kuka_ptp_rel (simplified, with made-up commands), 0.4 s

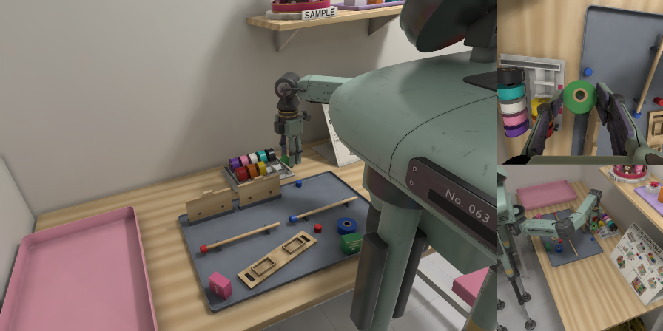R joints 50 104 -86 97 -76 92 128, 742 2 123, 0 -1 -100, -98 -18 0, 54. Torso joints 618. Base. Camera -148 392 668, 83 -23 -51, -30 -95 -7

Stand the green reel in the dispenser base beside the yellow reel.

PTP_REL {A1 -0.38, A2 -6.45, A3 3.77, A4 -11.28, A5 7.40, A6 -2.27, A7 -7.60}
GRIP(44.0)
